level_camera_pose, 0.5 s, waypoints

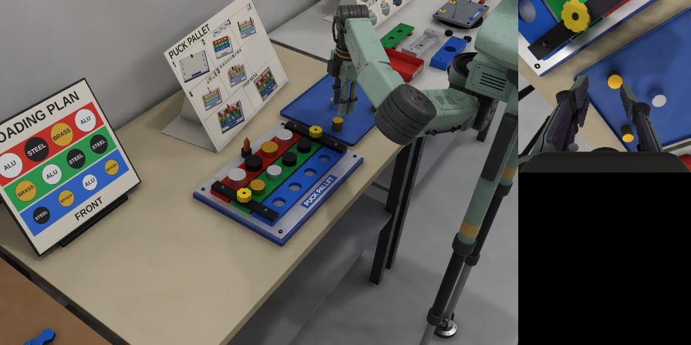R 233 879 1288, 0 100 -1, -38 1 93, 44. Base. Camera 985, 1 66 75, 100 -1 0
R558720572500600499462501593044 B500500500

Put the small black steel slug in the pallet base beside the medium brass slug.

R590720606500600500459500591044
